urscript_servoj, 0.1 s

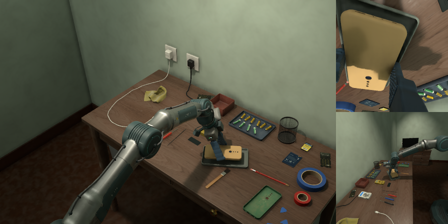R joints -7 66 46 -21 52 75, 858 33 48, 33 -25 -91, 82 56 14, 78. Torso joints 86. Camera -220 -743 1295, 55 56 -62, 68 -73 -6
servoj([-0.1264, 1.1495, 0.8051, -0.3730, 0.9081, 1.3162])
rq_move(35)
set_torso([0.086])

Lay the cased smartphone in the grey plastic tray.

servoj([-0.1259, 1.1565, 0.7881, -0.3685, 0.9243, 1.3068])
rq_move(63)
